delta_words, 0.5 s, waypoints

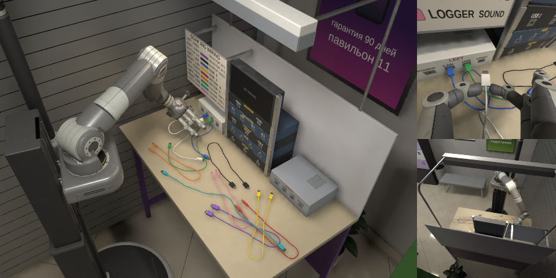R -61 1244 1458, 75 66 0, 13 -14 -98, 12, tips 0 -20 158, 30 105 172, 0 15 161, -30 95 176. Camera 1338, 0 69 73, 100 0 0

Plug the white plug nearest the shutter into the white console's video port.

R right 52 down 43 near 7 tipaway 4 ccw 16 tipleft 3 close 12t500506497i500503498m500489494r500499501
